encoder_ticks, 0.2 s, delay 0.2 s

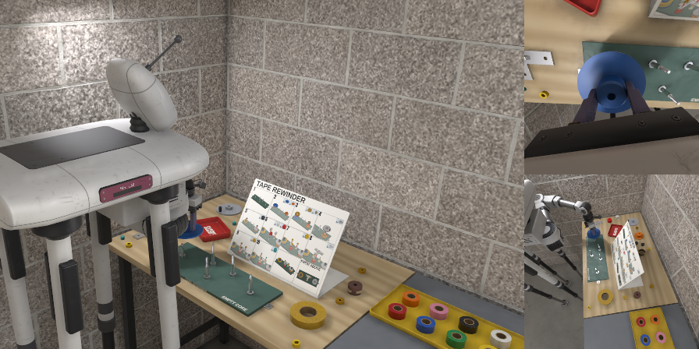R joints -112 101 81 140 77 87 -46, 473 199 137, 1 0 -100, 30 -96 0, 49. Torso joints 636. Base. Camera -592 -1121 996, 69 62 -36, 68 -73 3
774,3193,2973,3642,2921,3038,1526,49,636,0,0,2048

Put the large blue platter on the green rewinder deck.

771,3193,2971,3642,2920,3039,1529,39,636,-8,7,2048
